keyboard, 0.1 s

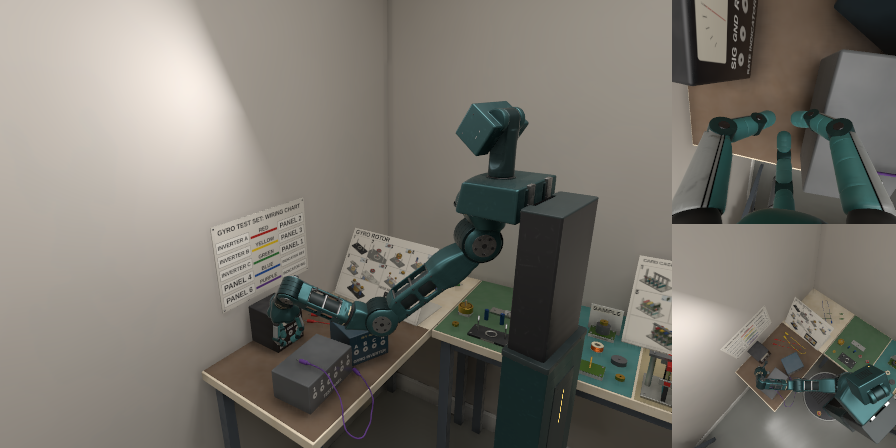R -189 751 1139, -1 99 17, 54 15 -83, 21, tips 0 -21 152, 16 9 152, -15 9 153. Base. Camera 867, -1 31 95, 100 4 0

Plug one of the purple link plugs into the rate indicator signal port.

> d8 r8 s11 i1 q3 j2 z9 thumb 0 1 0
